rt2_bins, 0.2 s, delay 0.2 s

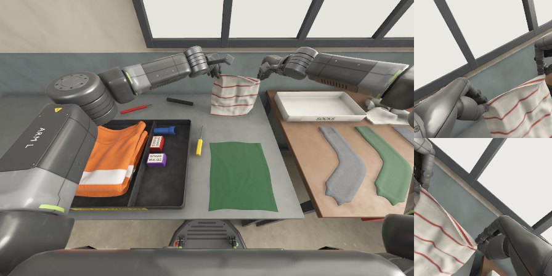R 702 -251 217, 39 5 -92, 91 12 40, 0, tips 15 42 124, 26 50 126, 5 42 122, -10 43 56, -22 42 51. L 703 -51 227, 35 -31 -88, -91 13 -40, 0, tips 15 -43 124, 22 -50 126, 4 -47 125, -13 -47 122, -27 -49 109. Base. Head 0 50. Camera 96 -2 559, 60 0 -80, 0 -100 0

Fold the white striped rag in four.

0 111 128 137 128 129 128 253 128 128 128 128 128 128 128 128 128 128 128 128 128 128 128 111 128 137 128 128 128 255 128 128 128 128 128 128 128 128 128 128 128 128 128 128 128 128 128 128 128 128
